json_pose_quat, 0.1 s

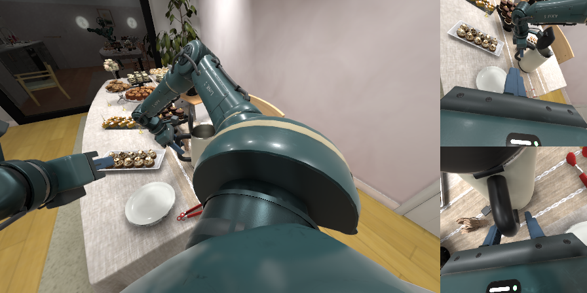R 413 -500 871, -43 -29 -86, -54 84 -1, 47. L 379 -205 1069, 28 -80 -54, -86 -46 24, 0. Camera 60 -80 1303, 28 -72 -63, -93 -36 0
{"right": {"position": [0.413, -0.500, 0.871], "rotation": [0.255, 0.272, -0.924, 0.080], "gripper": 0.047}, "left": {"position": [0.379, -0.205, 1.069], "rotation": [0.331, 0.779, -0.401, 0.349], "gripper": 0.000}}

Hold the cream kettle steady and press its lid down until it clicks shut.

{"right": {"gripper": 0.007}}
